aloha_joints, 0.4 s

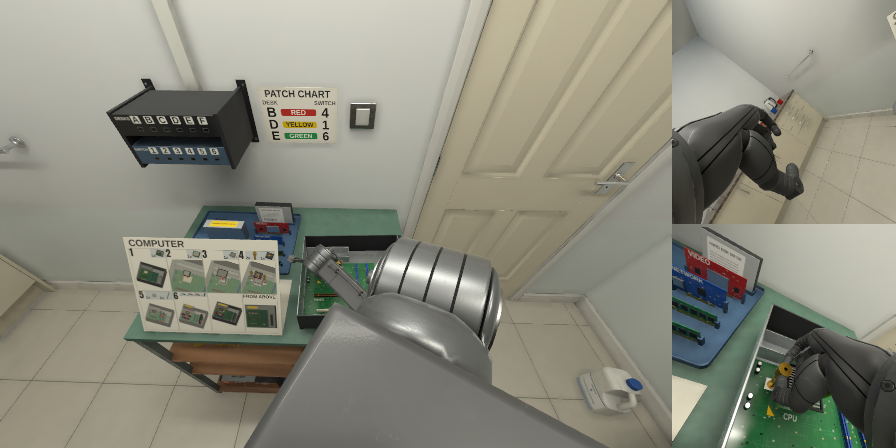R joints -11 12 21 96 -11 -60 67, 398 -460 69, 23 7 -97, 28 -96 0, 5, tips 13 27 90, 16 52 92, 5 38 53, -9 35 47, -18 35 43. L joints 13 53 -8 126 29 -64 27, 530 301 377, 41 8 -91, -90 15 -40, 28, tips 13 -11 91, 13 -67 92, 5 -36 62, -8 -34 55, -18 -33 50. Torso joints 921. Base. Head -60 46. Camera 92 -69 773, 35 -61 -72, -87 -50 0
[0.229, 0.932, -0.142, 2.205, 0.511, -1.125, 0.463, 0.35, 0.013, -0.011, 0.091, 0.013, -0.067, 0.092, 0.005, -0.036, 0.062, -0.008, -0.034, 0.055, -0.018, -0.033, 0.050, -0.184, 0.210, 0.359, 1.684, -0.193, -1.052, 1.163, 0.07, 0.013, 0.027, 0.090, 0.016, 0.052, 0.092, 0.005, 0.038, 0.053, -0.009, 0.035, 0.047, -0.018, 0.035, 0.043, 0.921, 0.000, 0.000, 0.000, -1.051, 0.799]

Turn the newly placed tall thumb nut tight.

[0.232, 0.930, -0.144, 2.202, 0.511, -1.125, 0.461, 0.35, 0.013, -0.011, 0.091, 0.013, -0.067, 0.092, 0.005, -0.036, 0.062, -0.008, -0.034, 0.055, -0.018, -0.033, 0.050, -0.172, 0.203, 0.356, 1.677, -0.215, -1.065, 1.188, 0.03, 0.013, 0.026, 0.090, 0.016, 0.053, 0.092, 0.005, 0.038, 0.053, -0.008, 0.034, 0.047, -0.018, 0.035, 0.043, 0.921, 0.000, 0.000, 0.000, -1.049, 0.799]
